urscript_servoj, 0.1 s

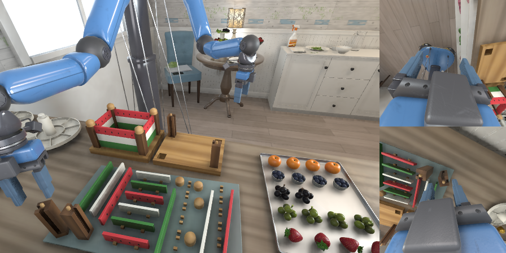R joints 69 42 53 6 -86 -32, 329 -792 177, 16 -12 -98, -60 -80 0, 46. L joints -27 26 80 0 -106 27, 532 -14 165, 0 0 -100, 0 -100 0, 94. Torso joints 804. Base. Camera 768 -806 539, -46 68 -57, 83 55 -1
servoj([1.2027, 0.7341, 0.9302, 0.1090, -1.4955, -0.5628]) # right
rq_move(130) # right
servoj([-0.4715, 0.4505, 1.3965, -0.0001, -1.8474, 0.4715]) # left
rq_move(0) # left
set_torso([0.804])
set_base([0.000, 0.000, 0.0000])

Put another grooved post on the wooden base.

servoj([1.2044, 0.7404, 0.8642, 0.1096, -1.4367, -0.5708]) # right
